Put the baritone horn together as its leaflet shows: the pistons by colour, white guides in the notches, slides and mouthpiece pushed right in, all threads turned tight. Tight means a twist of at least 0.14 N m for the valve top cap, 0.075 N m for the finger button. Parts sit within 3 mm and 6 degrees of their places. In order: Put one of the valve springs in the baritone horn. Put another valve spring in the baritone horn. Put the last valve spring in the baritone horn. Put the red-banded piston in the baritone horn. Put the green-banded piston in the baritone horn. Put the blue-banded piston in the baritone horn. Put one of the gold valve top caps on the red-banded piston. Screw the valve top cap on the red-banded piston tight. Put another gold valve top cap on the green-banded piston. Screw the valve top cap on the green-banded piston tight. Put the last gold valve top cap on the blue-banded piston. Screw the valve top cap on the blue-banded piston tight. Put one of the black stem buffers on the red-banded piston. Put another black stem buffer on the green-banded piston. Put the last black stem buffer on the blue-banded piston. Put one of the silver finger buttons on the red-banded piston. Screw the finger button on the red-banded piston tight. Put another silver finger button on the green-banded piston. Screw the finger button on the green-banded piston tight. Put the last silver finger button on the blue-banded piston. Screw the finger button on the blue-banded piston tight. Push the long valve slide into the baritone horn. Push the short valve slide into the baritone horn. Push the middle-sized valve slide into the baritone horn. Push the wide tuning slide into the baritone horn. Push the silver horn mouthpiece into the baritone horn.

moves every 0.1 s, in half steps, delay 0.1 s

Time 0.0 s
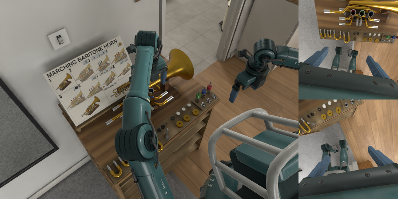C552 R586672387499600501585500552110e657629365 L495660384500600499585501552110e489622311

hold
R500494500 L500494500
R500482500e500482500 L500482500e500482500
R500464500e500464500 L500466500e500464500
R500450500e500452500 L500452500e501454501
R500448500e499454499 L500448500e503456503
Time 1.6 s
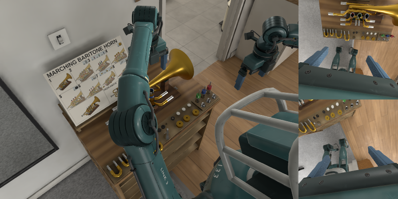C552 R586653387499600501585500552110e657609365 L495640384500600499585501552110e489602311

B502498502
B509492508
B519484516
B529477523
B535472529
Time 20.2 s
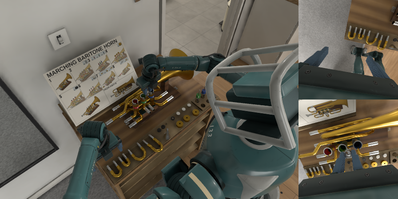C552 R488711424489599513577500564020e568674430 L454700332500600500576500564110e453646257

hold
hold
hold
R500514500
R500528500497500500500
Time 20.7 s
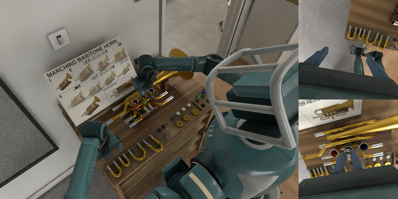C552 R485710424488598513577501564020e564672427 L455700332500600500577500564110e453646257

R501536501
R501530501500500500510
R500520500500500500509
R500508500500500500500
hold
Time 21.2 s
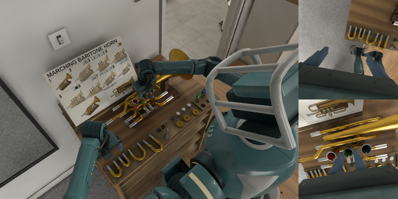C552 R485717424488599512577502564029e564676427 L455700332500600500576500564110e453646257

hold
hold
hold
hold
R514482503
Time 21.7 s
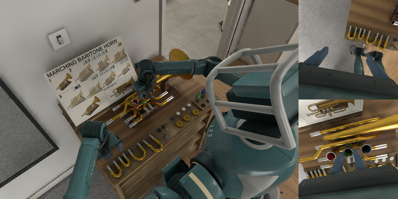C552 R485717424488599512577501564029e564676427 L455700332500600500576500564110e453646257

R532468508500500500507e525498518
R562476516
R584498523
R598512526
R605518528
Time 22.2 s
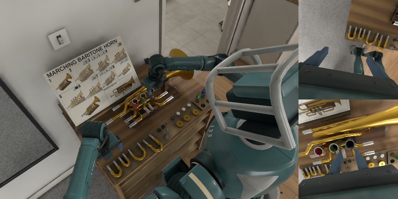C552 R496713427488598512577502564036e574677433 L455700332500600500577500564110e453647257

R607520526
R608520528
R607518526e608510514
R608518528e612508505
R608520528501500499500
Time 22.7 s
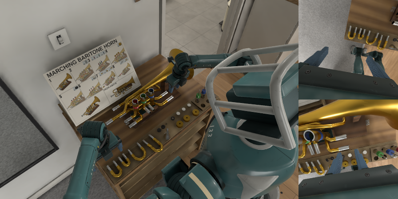C552 R526718434488598513577501564036e602680440 L455700332500600500577500564110e453647257

R606520529
R604518526
R607518526
R608518528
R605518528
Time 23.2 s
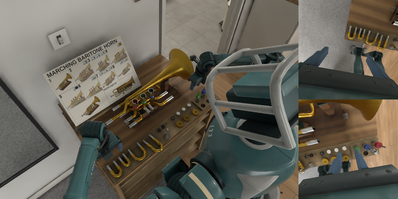C552 R554723442488598514577500564036e632678437 L455700332500600500576500564110e453646257

R604522526
R601530526
R593550523
R574566518
R549572512
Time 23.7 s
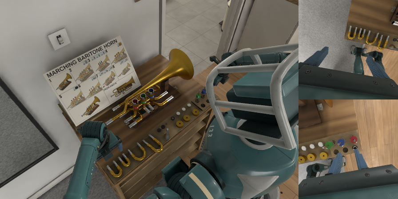C552 R580732448488598514577500564036e657667425 L455700332500600500576500564110e453646257

R525566507
R510542502
hold
hold
hold
hold
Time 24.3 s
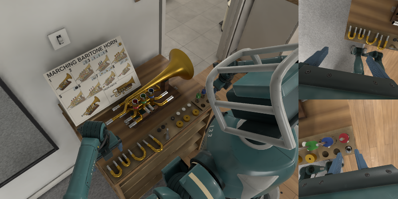C552 R585743450488598514577500564036e660667423 L455700332500600500576500564110e453646257

R499522499
R497544500
R500554500
R500546500
R500526500
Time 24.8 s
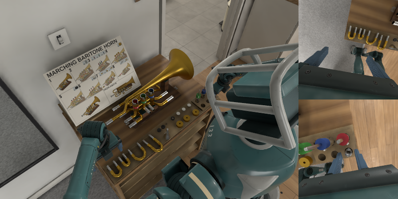C552 R585750450488598514577500564036e659670424 L455700332500600500577500564110e453646257

hold
R500500500
R501500499500500500482
hold
R500500500
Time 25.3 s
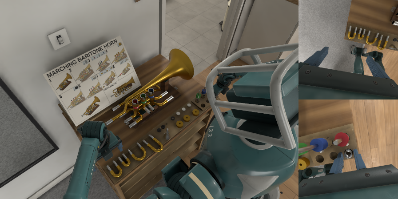C552 R585754450488598514577500564031e658671424 L455700332500600500577500564110e453646257

hold
R500500500500500500496
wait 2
R499468501
R499434501
R494408500
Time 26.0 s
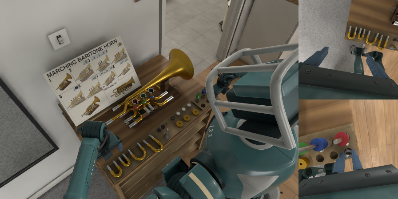C552 R585753450489598514577500564020e658670424 L455700332500600500576500564110e453646257

R487398498
R472396496
R456402494
R434418488
R416438483
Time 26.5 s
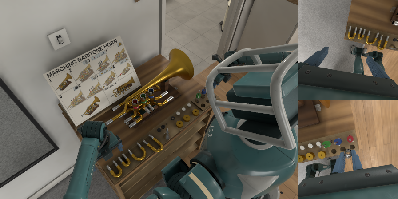C552 R581729449488598514577500564020e659666424 L455700332500600500576500564110e453646257

R402464482e408538553
R395480481
R392488481
R390490479
R392488481
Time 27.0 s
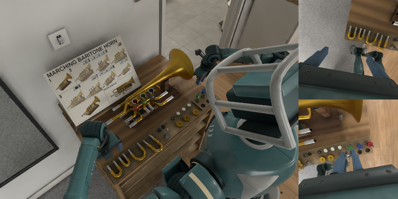C552 R555716444489598514577500564020e635675437 L455700332500600500576500564110e453646257

R392488478
R395488478
R395490478
R393488479
R392488481
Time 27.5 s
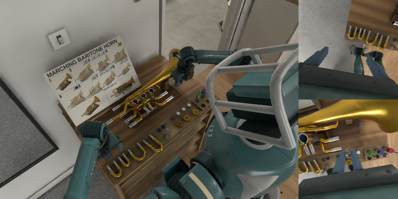C552 R527714438489598513577500564020e605679440 L455700332500600500577500564110e453646257

R393488479
R396488479
R407490483
R427492486
R461496493
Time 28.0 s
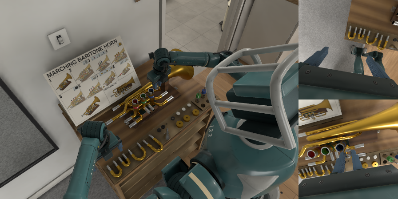C552 R500711433489599513577500564020e578675435 L454700332500600500576500564110e453646257

hold
R499500501499500501500
hold
hold
R500514500
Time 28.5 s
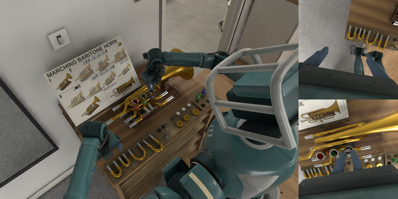C552 R495710432488599512577501564020e573674433 L455700332500600500577500564110e453646257

R500528500499500499500
R501536501
R500532500500500500510
R500520500500500500509
hold
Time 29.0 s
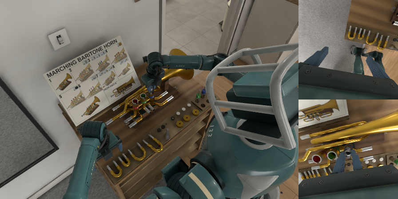C552 R495715432489599512577501564020e574677433 L455700332500600500576500564110e453646257

hold
hold
hold
R514482503
R531470510500500500495
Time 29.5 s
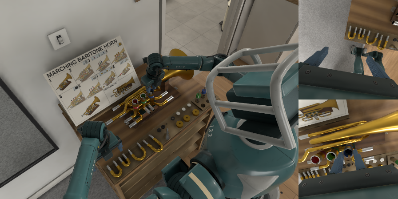C552 R495717432489599511577501564029e574677433 L455700332500600500576500564110e453646257

R557478520499500499500
R578500525496500496500e568514524
R595514529495500494500
R599518530496500496500
R602518533496500496500
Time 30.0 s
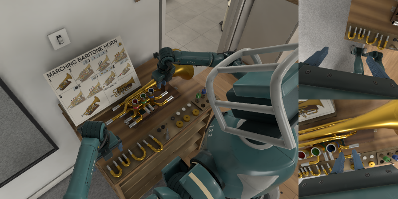C552 R510714437491599510577501564024e588678438 L455700332500600500577500564110e453646257

R602520531496500496500
R601520532496500496500
R604522532496500496500
R601520532496500496500
R601520532495500494500
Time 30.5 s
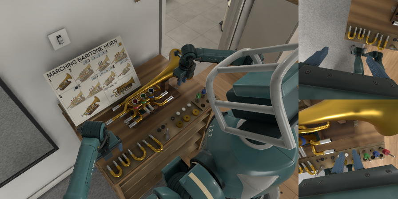C552 R537719446494600507577500564024e614679440 L455700332500600500576500564110e453646257

R601520532493500496500
R602520531494500497500
R601518532496500496500
R599518530496500496500
R585516527496500496500
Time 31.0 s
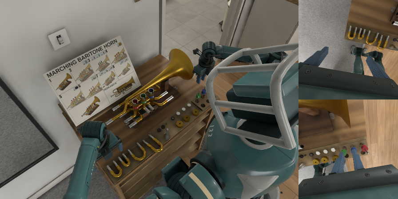C552 R563724454497600503577500564024e638675436 L455700332500600500577500564110e453646257

R566514521
R538508511
R514502503
hold
hold
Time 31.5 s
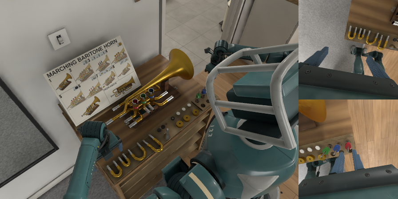C552 R578727458499600501577500564024e648671431 L455700332500600500576500564110e453646257

R500526500
R499552499499500499500
R500562497
R499554499
R500532500
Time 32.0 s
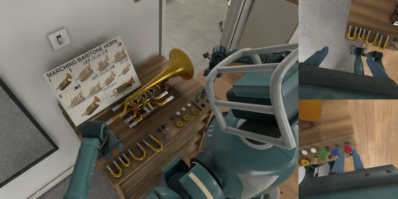C552 R578737458500600501577500564024e647674431 L455700332500600500577500564110e453646257

R500512500
hold
R500500500500500500476
hold
hold
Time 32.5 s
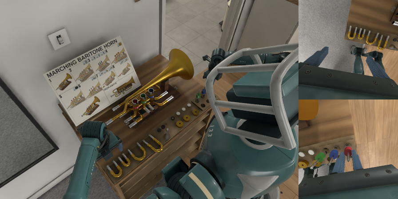C552 R578740458500600501577500564016e647675431 L455700332500600500577500564110e453646257

hold
hold
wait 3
R500466500
R496430498500502500500
R486404497500504500500
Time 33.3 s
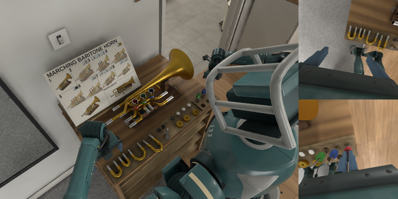C552 R578739458500600501577500564005e647674431 L455700332500600500576500564110e453646257

R474398489500506500500
R451406480500508500500
R430420472500512500500
R412444464499514499500
R401462461500518500500
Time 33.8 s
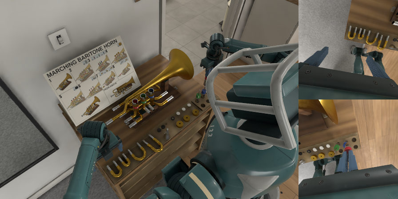C552 R568714454499600501581500559005e640672435 L455700332500600500576500564110e453646257

R397470457500518500500e401490529
R397474457500518500500e406466525
R398474458500518500500e405460518
R395474458500520500500e401464511 Le499506501
R394474457501520501500e398462502
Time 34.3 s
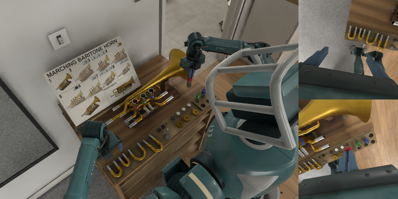C552 R542705443500600500589500546005e614668442 L455700332500600500576500564110e453646257

R395474458501520501500e400458495
R395472458500518503500
R395474458499518501500
R394472457500518500500
R397474457501520501500
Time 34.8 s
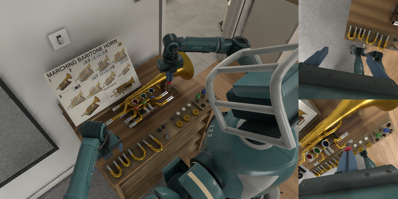C552 R514698432500600499596501529005e587660440 L455700332500600500577500564110e453647257

R397472457501520501500
R395474458501518501500
R394482457501518501500
R397494459500518503500
R419516469500514503500
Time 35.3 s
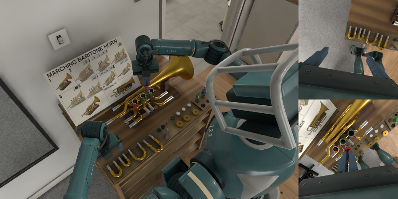C552 R487692421500600499599500512005e560653426 L455700332500600500577500564110e453647257

R447536481501510501500
R476532492
R493514498
hold
hold
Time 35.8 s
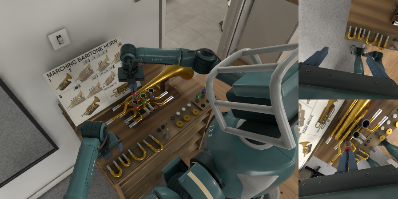C552 R475697416500600499600500504005e549654415 L455700332500600500577500564110e453647257

R499510499499500501500
R497518497
R500522497
R500520497
R500514500500502500500
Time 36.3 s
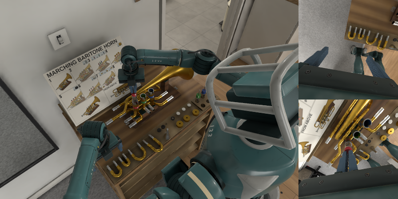C552 R475700415499600498600501505005e549656416 L455700332500600500577500564110e453647257

hold
hold
R500522500
R500546500
R500560500
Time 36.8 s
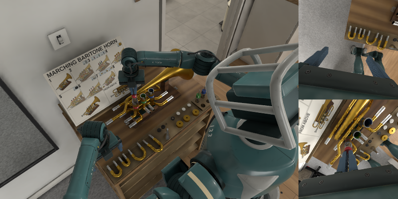C552 R475702415499600498600501504005e549657416 L455700332500600500577500564110e453647257

R500556500
R500548500
R500536500
R500520500
R500506500
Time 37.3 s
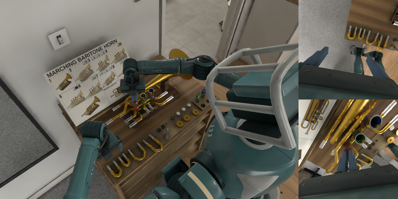C552 R475717415499600498600501504005e550664416 L455700332500600500577500564110e453647257

hold
R500500500
R500500500500500500513
hold
hold
hold
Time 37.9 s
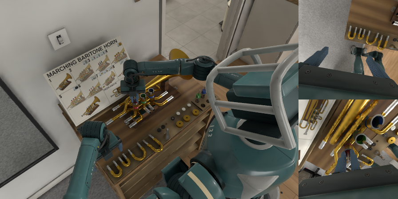C552 R474718415499600499600501504017e550665416 L455700332500600500577500564110e453647257

R500496500
R500474500
R504450502
R520446506500498500500
R542460513499498499506
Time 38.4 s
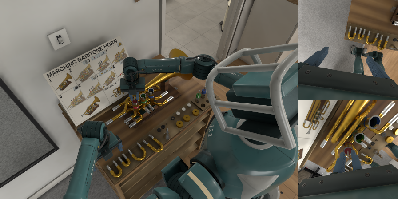C552 R475714415499600499600501504018e550662417 L455700332500600500577500564110e453647257

R568484524500498500500
R588504530500496500500
R599520533499496499500
R604524532499496499500
R605524533500496497500
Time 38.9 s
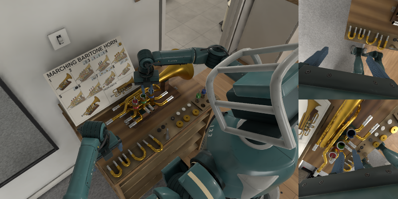C552 R490708420499600499600501506024e567662431 L455700332500600500577500564110e453647257

R605524533500494497500
R606524535499494499500
R606526535500496500500
R605524533500496500500
R605524533500496497500
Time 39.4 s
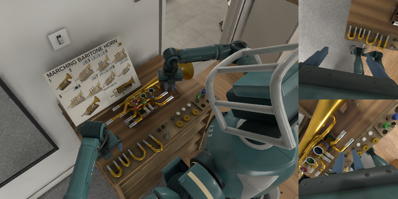C552 R520715430499600500599501511024e594666441 L455700332500600500577500564110e453647257

R605522533500494497500
R605524533
R605526533500496500500
R599528533500496500500
R583534527499496499500
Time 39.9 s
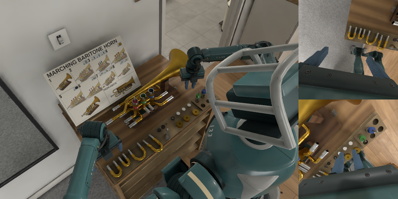C552 R547721439499600501599501515024e622668441 L455700332500600500577500564110e453647257

R559536519
R532524511500498500500
hold
hold
R499500499
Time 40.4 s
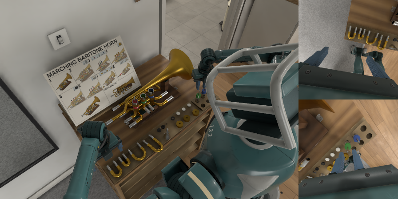C552 R560727443499600501599501517024e635668438 L455700332500600500577500564110e453647257

hold
hold
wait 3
R497526497
R497550494
R499562496
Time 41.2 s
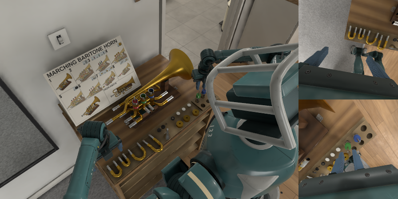C552 R560729443499600501599501517024e635669438 L455700332500600500577500564110e453647257

R499554499
R500534500
hold
hold
R500498500500500500476
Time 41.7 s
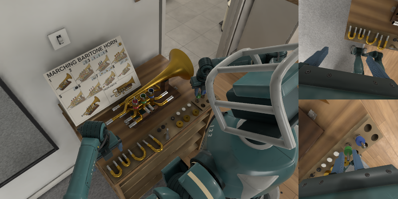C552 R560740442499600501599501517024e634673438 L455700332500600500577500564110e453647257

hold
hold
hold
hold
hold
